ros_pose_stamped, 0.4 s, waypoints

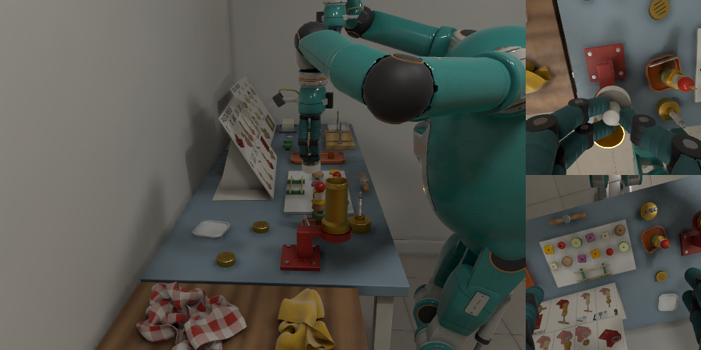R 371 -32 412, 0 0 -100, 0 100 0, 126, tips 0 -75 146, 12 74 147, -12 74 147. L 374 259 257, 1 0 -100, 0 -100 0, 5, tips 0 13 145, 12 -12 147, -12 -7 146. Base. Camera 211 1127 544, 28 -89 -35, -96 -29 -4
right_pose: {position: {x: 0.3711, y: -0.0320, z: 0.4118}, orientation: {x: -0.001, y: -1.000, z: -0.001, w: 0.001}}
right_gripper: {position: 0.1261}
right_thumb: {thumb_x: 0.0000, thumb_y: -0.0749, thumb_z: 0.1456}
right_index: {index_x: 0.0115, index_y: 0.0736, index_z: 0.1467}
right_middle: {middle_x: -0.0115, middle_y: 0.0736, middle_z: 0.1467}
left_pose: {position: {x: 0.3745, y: 0.2587, z: 0.2572}, orientation: {x: 1.000, y: 0.001, z: 0.006, w: 0.002}}
left_gripper: {position: 0.0047}
left_thumb: {thumb_x: 0.0000, thumb_y: 0.0126, thumb_z: 0.1449}
left_index: {index_x: 0.0115, index_y: -0.0115, index_z: 0.1466}
left_middle: {middle_x: -0.0115, middle_y: -0.0069, middle_z: 0.1459}
base: {forward: 0.0000, left: 0.0000, turn_left: 0.000}

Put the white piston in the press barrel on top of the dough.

right_pose: {position: {x: 0.3711, y: -0.0320, z: 0.4119}, orientation: {x: -0.001, y: -1.000, z: -0.001, w: 0.000}}
left_pose: {position: {x: 0.3192, y: 0.2644, z: 0.2573}, orientation: {x: 0.997, y: 0.075, z: 0.001, w: 0.001}}
left_gripper: {position: 0.0000}
left_thumb: {thumb_x: 0.0000, thumb_y: 0.0066, thumb_z: 0.1429}
left_index: {index_x: 0.0115, index_y: -0.0037, index_z: 0.1437}
left_middle: {middle_x: -0.0115, middle_y: -0.0039, middle_z: 0.1449}
base: {forward: -0.0001, left: -0.0001, turn_left: 0.000}
